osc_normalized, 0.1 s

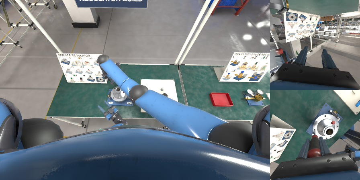R 531 200 237, 0 0 -100, -68 -73 0, 30. L 346 257 176, 65 76 3, -75 63 22, 49. Base. Camera 92 1 943, 45 1 -89, 2 -100 0

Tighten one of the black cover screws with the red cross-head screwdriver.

[0.007, 0.006, 0.000, -0.008, 0.001, -0.308, 0.98, 0.000, 0.000, 0.000, 0.000, 0.000, 0.000, -0.03, 0.000, 0.000, 0.000]
